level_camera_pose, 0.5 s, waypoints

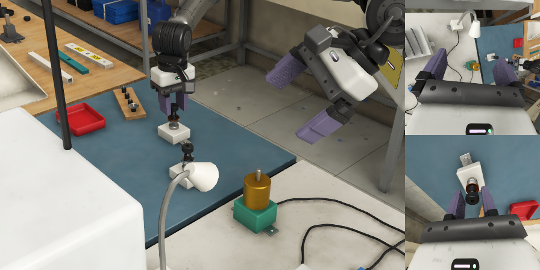R -65 601 1120, 0 100 0, -83 0 -56, 35. L 130 337 634, -68 73 4, -32 -34 89, 94. Base. Camera 1490, 1 52 85, 100 -1 0
R484650530500600500417500444035 L532584408432573504468466589094 B500500500

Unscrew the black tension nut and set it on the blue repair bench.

R484650530500600500401500484035
